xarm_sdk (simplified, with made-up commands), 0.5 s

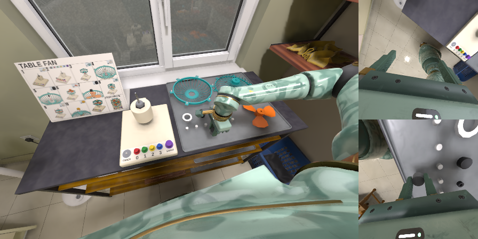R 362 -263 68, 1 0 -100, 100 -10 1, 29. L 305 417 386, 0 0 -100, 28 -96 0, 110. Base. Head -18 55. Camera 145 -23 557, 55 -18 -82, -32 -95 0
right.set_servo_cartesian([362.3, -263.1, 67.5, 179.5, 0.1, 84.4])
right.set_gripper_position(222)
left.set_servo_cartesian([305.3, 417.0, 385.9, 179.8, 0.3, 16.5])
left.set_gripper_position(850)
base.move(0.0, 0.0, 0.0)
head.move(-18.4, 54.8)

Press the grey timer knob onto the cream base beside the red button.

right.set_servo_cartesian([371.4, -139.2, 84.6, 179.9, -0.5, 84.4])
right.set_gripper_position(0)
left.set_servo_cartesian([305.1, 417.0, 386.0, 179.8, 0.3, 16.5])
base.move(0.0, -0.1, 0.0)
